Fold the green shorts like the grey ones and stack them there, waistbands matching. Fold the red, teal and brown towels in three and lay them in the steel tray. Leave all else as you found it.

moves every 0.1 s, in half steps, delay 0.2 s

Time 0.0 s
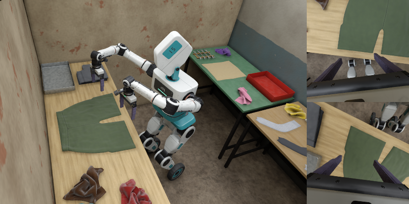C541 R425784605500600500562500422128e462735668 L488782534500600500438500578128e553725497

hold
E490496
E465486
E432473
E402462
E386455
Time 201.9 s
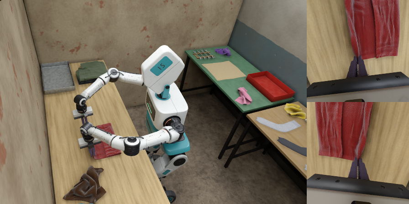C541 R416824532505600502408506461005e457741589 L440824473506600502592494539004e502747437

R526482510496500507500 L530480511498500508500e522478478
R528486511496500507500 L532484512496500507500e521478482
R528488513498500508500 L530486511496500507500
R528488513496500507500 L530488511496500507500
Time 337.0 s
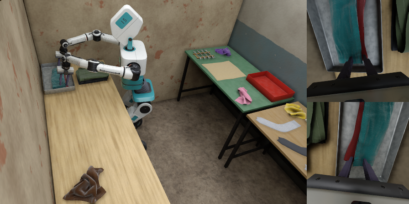C541 R319825707480597491410478462044e397751751 L341825649480598491590522538044e417746615

R508496505503500492500 L508498505503500492500
R506498503503500494500 L506498503
R504500500 L504500500500500498500
hold
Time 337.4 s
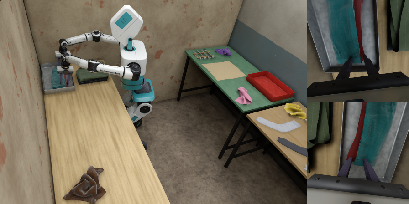C541 R321824708485599493409484461044e397751748 L343824650485599493591516539044e417747616

L500500500
hold
R500496500 L500498500
R500486500 L500486500
R500470498500500502500 L500470498
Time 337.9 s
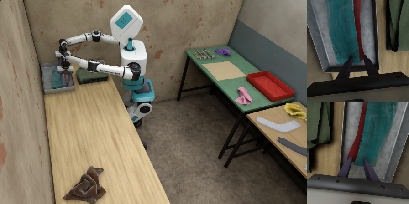C541 R321824708486599494409484461044e397751748 L343824650486599494591516539044e417747616

R503450494500500504500 L503450494500500502500e507464491
R507434489498500504500 L507434489498500504500
R519426476498500504500 L519426476497500506500
R530426463498500504500e513448509 L530426461
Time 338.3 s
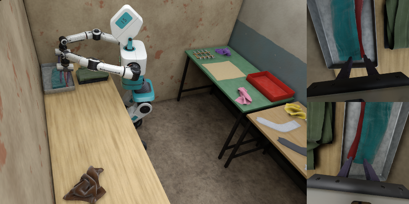C541 R322816708484598493409482461044e398747749 L343816649484599493591517539044e417743615

R540430450498500504500e513450506 L540428450500500504500
R548438445 L548438447498500504500
R555448444498500502500 L555448444e542452432
R561456442 L559458442498500498500e546458435
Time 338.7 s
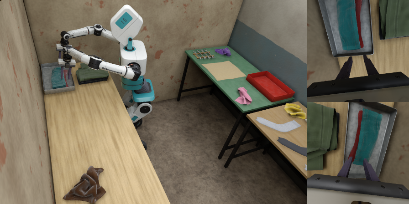C541 R329800699481598492410479462044e400737751 L351800641480598492590522539044e423731603

R565466443498500500500 L563466439496500498500
R570474445498500500500 L567472439496500500500
R577478456 L571478441
R584482465498500502500 L572482446500500500500
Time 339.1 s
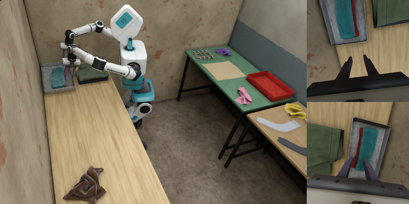C541 R343791686480597490410478462044e403729751 L364791627480597490590523538044e433722587

R589486474 L572486450502500500500e565492437
R589490480500500500500 L568490451500500500500
R584494485502500500500 L563494459500500500500
R574496490502500500500e515474506 L554498466500502500500
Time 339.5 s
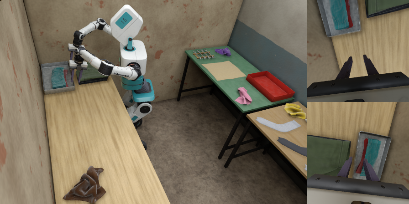C541 R362787679478597490411476463044e406723754 L380787616478597490589524538044e447719571

R555498494 L539498474500502500500
R537500496500502500500 L526498483
R518500498 L513502491
hold
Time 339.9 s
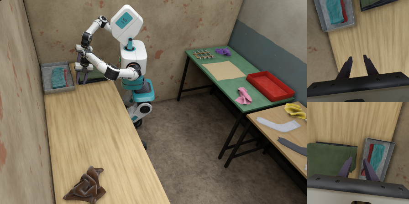C541 R376786677477597491411475463044e409718756 L391786609477597491589525537044e458721562

L500500500
hold
hold
B499500503
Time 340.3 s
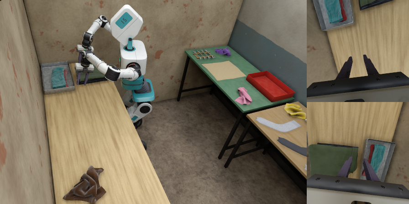C541 R378786677477597491410475463044e410718756 L392786608477597490590525537044e460721561

B498500508
B497500515
B496500521
B494500526
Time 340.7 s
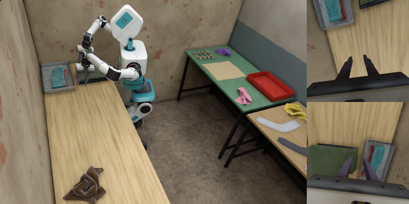C541 R378786675477597490411475462044e409718755 L393786606477597490589525538044e461721560

B493500532
L502500498 B492500538
R500500498 B490499543
B489499548
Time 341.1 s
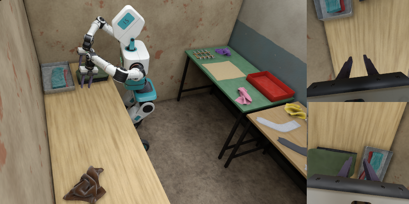C541 R382786665478597488415475454044e406718749 L403786598478597488585525546044e473721558

R502500501500498500500 B488499553
B488500557
B487500562
R501500498 B486499566
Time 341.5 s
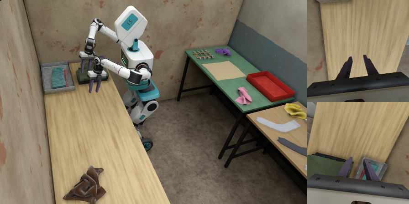C541 R391786649480597485423475441044e402718736 L422786586480597485577525559044e497721558

B485499569
B484499572
B483499575
L503500499 B483499578
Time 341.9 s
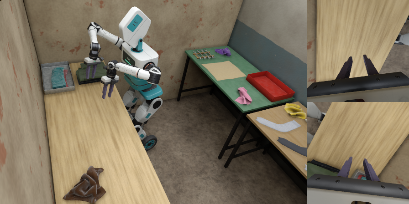C541 R406786629484597481437475426044e399718717 L450786574484597481563525573044e528721562

L503498500500498500500 B483498580
B483498581
L499500501500500500500 B482499582
B482499583
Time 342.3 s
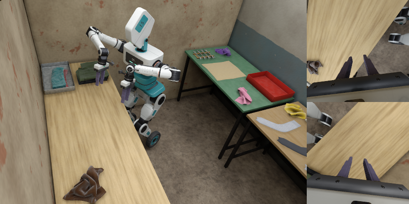C541 R429786611489597478457475413044e400718695 L485786568489597478543525587044e563721575

B482499584
B482498584
B482498583
B482499582
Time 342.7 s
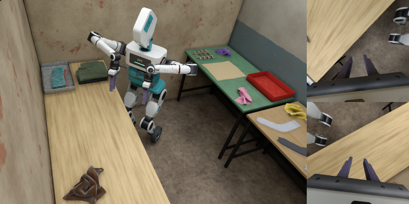C541 R457786598495597476481475405044e408718672 L522786572495597476519525595044e596721598

B482499580
B483499579
B483499577
B484499574
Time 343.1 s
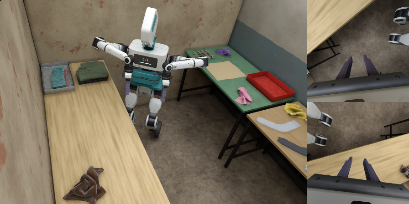C541 R487786594501597475505475403044e421718653 L556786584501597475495525597044e621721628

B485499570
B486499567
B486499563
B487499559
